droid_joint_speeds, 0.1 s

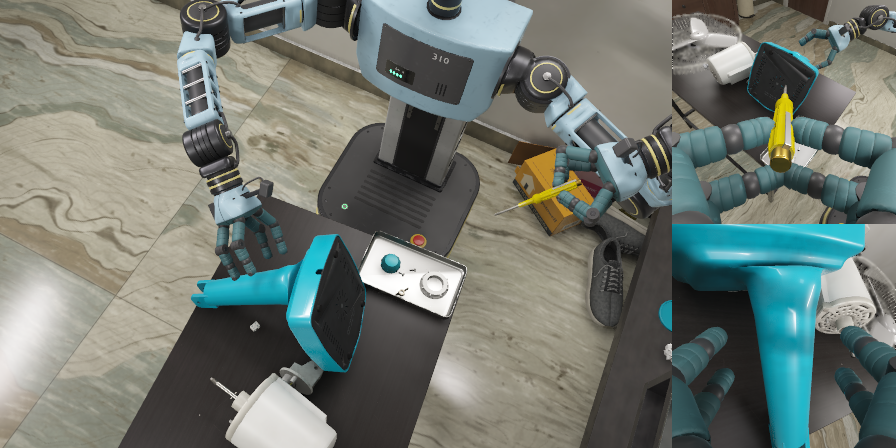R joints 93 44 -85 84 -68 42 -156, 643 -80 133, 48 70 -53, 82 -13 56, 83, tips 19 -50 131, 19 50 131, -19 50 131, -19 -50 131. L joints 63 65 2 102 -70 98 -95, 426 313 349, 57 -67 -48, -74 -67 6, 6, tips 19 10 107, 19 -12 107, -19 -5 108, -19 5 108. Torso joints 450. Camera 1023 210 1157, -44 -17 -88, -46 89 5

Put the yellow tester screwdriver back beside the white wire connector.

[-0.02, -0.08, -0.01, -0.07, -0.01, -0.03, -0.01, 0.26, 0.000, 0.000, 0.000, 0.000, 0.000, 0.000, 0.000, 0.000, 0.000, 0.000, 0.000, 0.000, 0.00, 0.00, 0.00, 0.00, 0.00, 0.00, 0.00, 1.00, 0.000, 0.000, 0.000, 0.000, 0.000, 0.000, 0.000, 0.000, 0.000, 0.000, 0.000, 0.000, 0.000]
